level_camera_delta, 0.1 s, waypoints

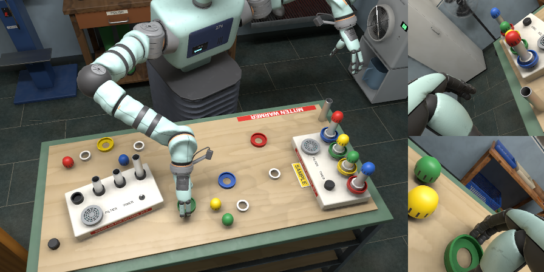R -52 920 468, 1 100 0, -5 0 -100, 52, tips 12 4 105, 20 69 106, 6 68 106. L 456 733 883, 0 100 0, -53 0 85, 81, tips 13 10 103, 18 -89 104, 3 -90 105. Base. Camera 1806, 0 79 62, 100 0 0

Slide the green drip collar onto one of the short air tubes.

R500500499501500501484t501510500i500495499m500498500 L500500500 B500500500
